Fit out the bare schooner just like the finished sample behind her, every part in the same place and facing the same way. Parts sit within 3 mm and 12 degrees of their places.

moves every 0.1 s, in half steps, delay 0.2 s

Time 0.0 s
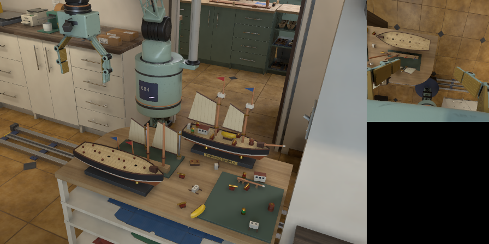C529 R413613543500600500408500540176e442470641

hold
B500504503
B500513510
B500526519
B501539527
B502549534
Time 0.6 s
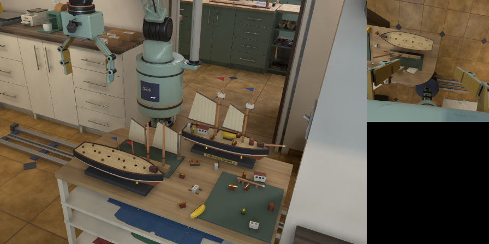C529 R423613539501600500407501538176e450469638

B502555539
B504557541
B507556540
B508551537
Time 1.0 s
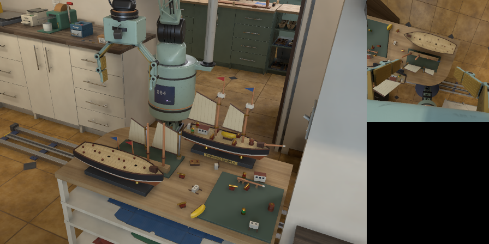C529 R461613527500600500404500528176e473470629

B507544532
B506534525
B506521516
B503509507
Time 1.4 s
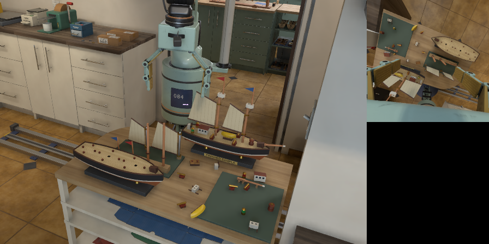C529 R502613515499600501402499518176e505470618

hold
hold
hold
hold
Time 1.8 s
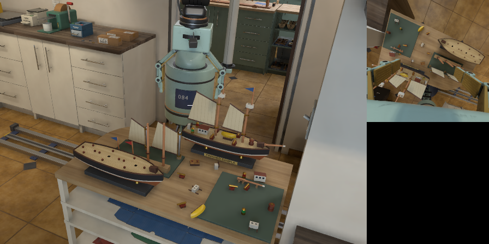C529 R509613514499600500401499516176e513469616

hold
hold
hold
hold
hold
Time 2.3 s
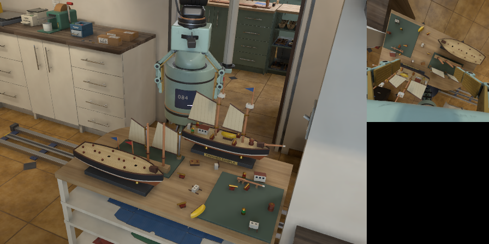C529 R509613514500600500401500516176e513470616

R517516501500500500460
R537534498500502500460
R554550497500504500460
R561556499500504500460
R571564499500504500460
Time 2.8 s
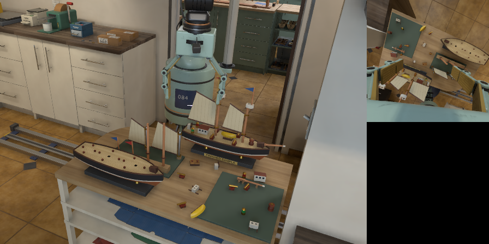C529 R516620513500600501402500517147e516472612

R577572497498508501460
R577572497497510499460
R578570499497510499460
R578572499499512498460
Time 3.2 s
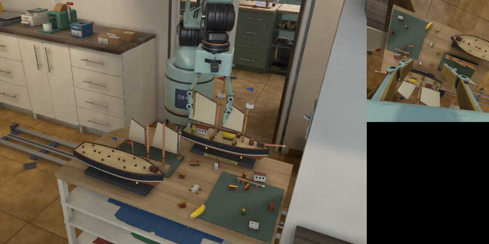C529 R533635513499600501403499523089e525477605

R578574499499512496460
R575576496497512497469
R573576497497512497500
R571578497497510499500
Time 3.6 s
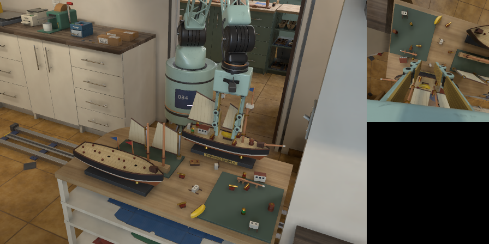C529 R550652513499600501405499532032e535485596

R565582497497508499500
R558582497499506496500
R546576499499504496500
R532564500497504497500
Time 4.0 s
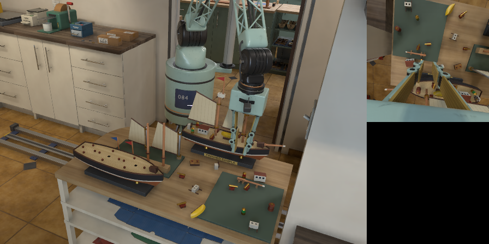C529 R563668513498600501407498538030e544493589

R519554500
R508538497
R504526499
R500514500
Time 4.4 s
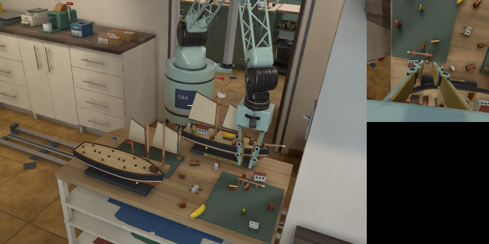C529 R569682513499600501408499540030e550504581

R500508500
hold
R500500500
hold
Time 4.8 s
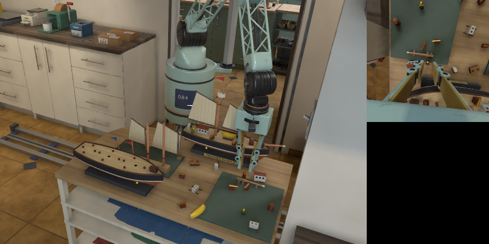C529 R569684513500600500408500540030e551505580

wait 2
R500522500
R499544498
R499546498
R500530500
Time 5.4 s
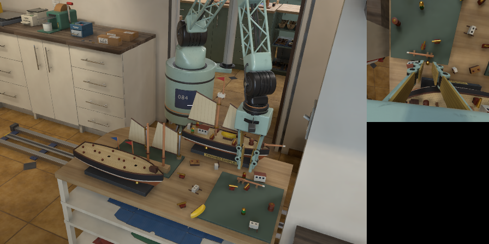C529 R569687513500600500408500540030e551508578

R500516500
R500512500
R500506500
hold
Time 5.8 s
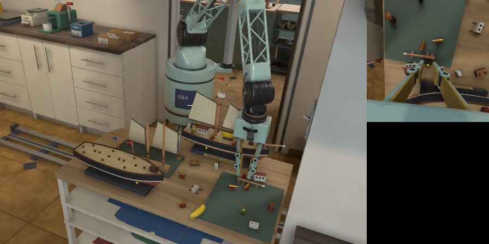C529 R569694513500600500408500540030e552511576

hold
hold
hold
R500500500502500499470
hold
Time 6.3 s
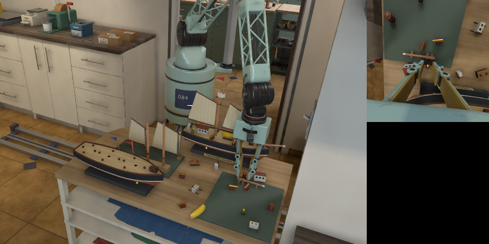C529 R569694513500600500408500540030e552511575

hold
hold
hold
hold
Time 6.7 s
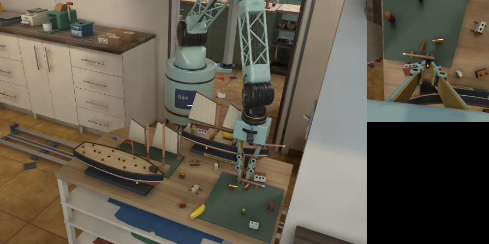C529 R569694513500600501408500540014e551512575

hold
hold
R500482500
R500464500
R500448500
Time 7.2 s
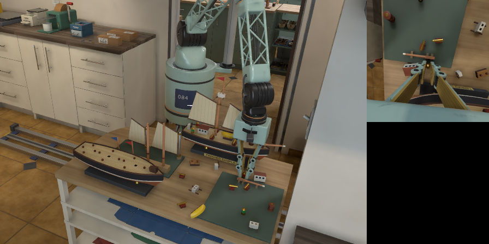C529 R569694513500600501408500540013e551511575

R500442500
R500432500
R496424499
R473420496
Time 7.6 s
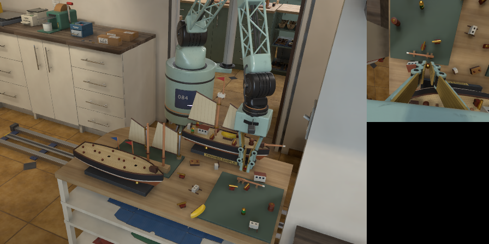C529 R569684513500600500408500540013e550505580

R447420492
R419438491
R401460489
R392476486
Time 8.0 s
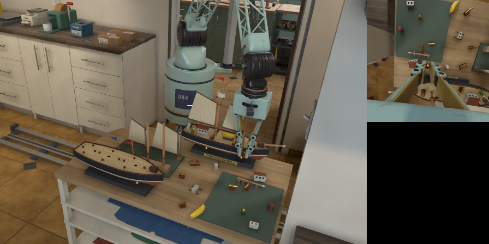C529 R561665512500600500408501540012e541492590

R391484488501500502500
R389490489
R389494489
R389496489
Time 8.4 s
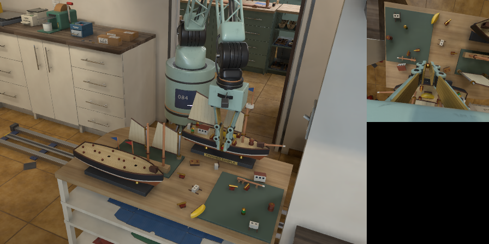C529 R538659509501600500408501540012e526490590

R390496492
R390496499
R389496503
R388496506
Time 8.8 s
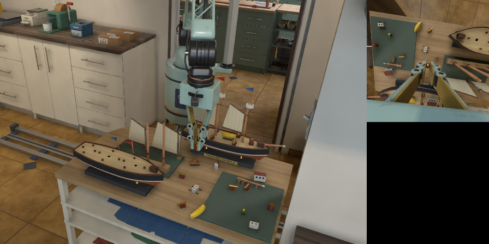C529 R514658506502600500408501540011e512490589

R389496510499498504500
R391496513
R392496517
R391496522
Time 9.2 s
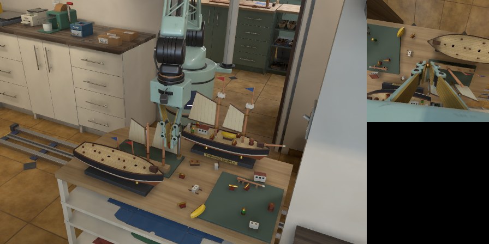C529 R492657507502600500408501539011e502490590

R393496525
R393496527
R394496531501498502500
R396496535
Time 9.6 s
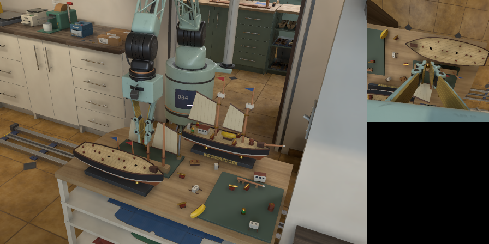C529 R465656512501600500408501539011e485489594

R396500537
R396506537
R398512536
R406520534
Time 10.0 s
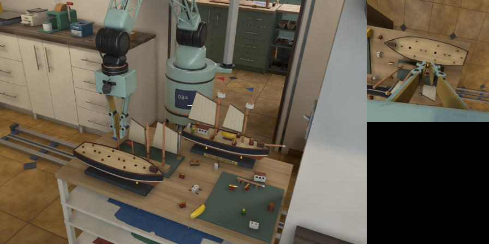C529 R442656520502600500408502538011e471490599

R417530530
R438542523
R460546513
R483538506
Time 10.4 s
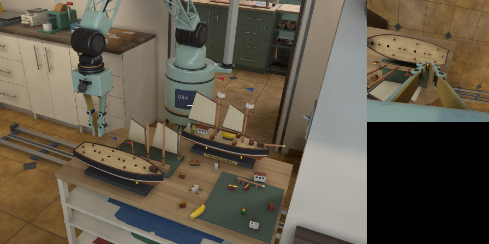C529 R423660526502600500408502538011e462493600

R496526501
R500514500
R500510500501500502500
hold
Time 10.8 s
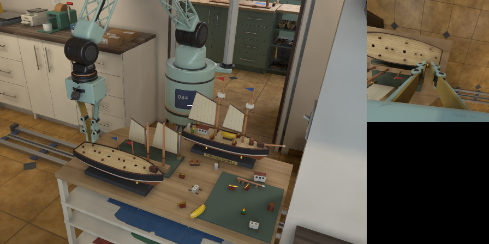C529 R418668528501600500408501538011e457498597

hold
hold
hold
hold
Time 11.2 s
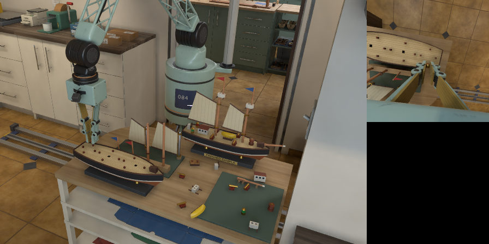C529 R418669528500600500408500538011e457498597

R502504499
R504510499
R501512497
R499510498
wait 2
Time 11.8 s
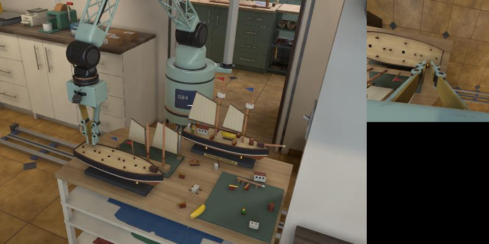C529 R418671527500600500408500538011e457499596

R503508501500480500500
R503508501500458500500
R501508502500452500500
R500506500502456499500
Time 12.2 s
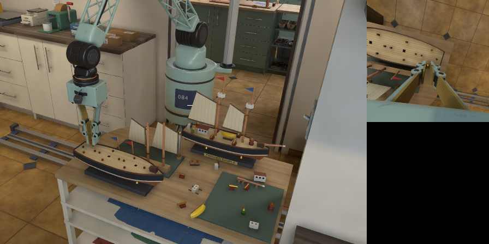C529 R418671527500600500404500528011e457499596

R502502499502474499500
hold
hold
hold
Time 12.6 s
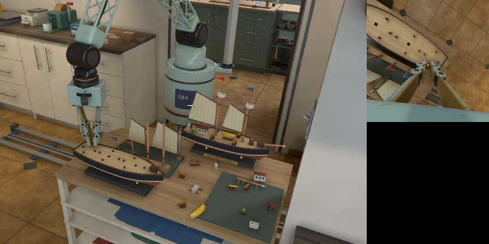C529 R418672527500600501400500503011e457499596

R500500500
R500504500
R500506500
R500508500
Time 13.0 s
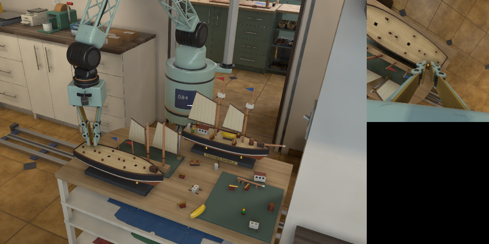C529 R418672527500600500400500503011e457499596

hold
hold
R500500500
hold
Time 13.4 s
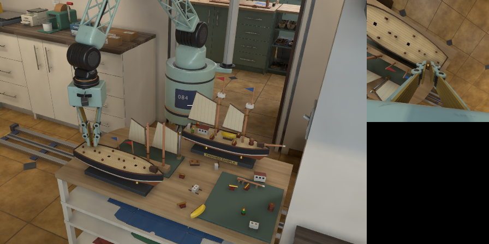C529 R418672527500600500400500503011e457500596

hold
hold
R500500500500500500511
hold
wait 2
